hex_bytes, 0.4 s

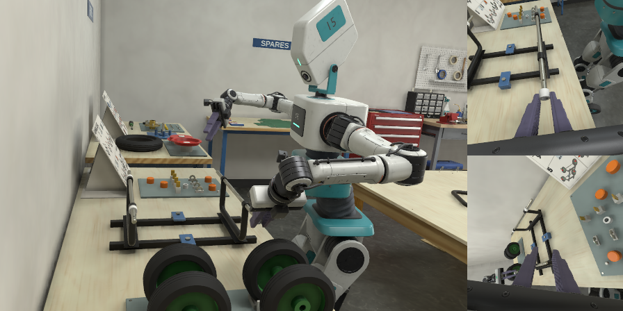R -82 289 1643, -28 54 -79, 22 84 50, 31. L 98 401 1011, -19 71 68, 96 0 28, 21. Base. Camera 533, 2 22 98, 100 -8 0

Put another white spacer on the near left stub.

800800800800800800C2A91D80A91E800800800FFF800800800
